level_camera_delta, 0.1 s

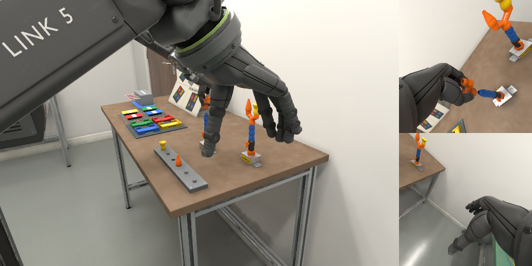R 49 127 292, 0 100 0, 89 0 45, 81, tips 13 -10 103, 18 89 104, 3 89 105, -11 90 102, -24 88 86. L 13 249 926, -11 97 21, -88 0 -47, 11, tips 13 -26 104, 20 -49 105, 6 -51 105, -9 -36 47, -18 -35 43. Base. Camera 439, -2 37 93, 100 4 0

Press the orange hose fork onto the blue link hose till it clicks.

R500500500 L501512501498498498489t502482494i498510496m499509496r500500500l501501501 B500500500
